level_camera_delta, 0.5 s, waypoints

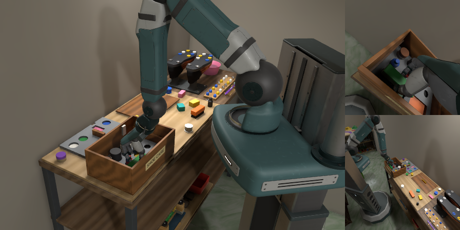R -95 701 884, 21 97 -11, -85 24 46, 13, tips 16 28 124, 16 67 125, 7 45 63. Base. Camera 774, 2 50 87, 100 -4 0

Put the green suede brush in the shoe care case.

R501507501500499498487t501514497i502486496m500500500 B500500500
